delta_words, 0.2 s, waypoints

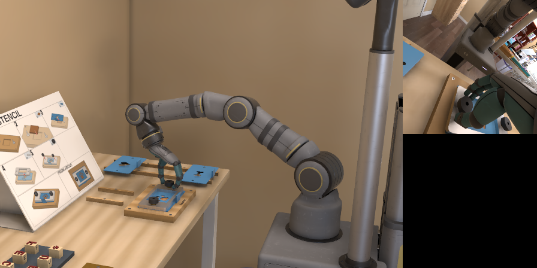R -70 653 1737, 0 100 0, 81 0 -59, 34, tips 13 16 104, 20 62 106, 5 63 106. Base. Camera 1549, 1 28 96, 100 -4 0

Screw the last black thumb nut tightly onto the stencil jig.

R right 0 tipaway 0 close 9t500505500i500494500m500494500 B500500500
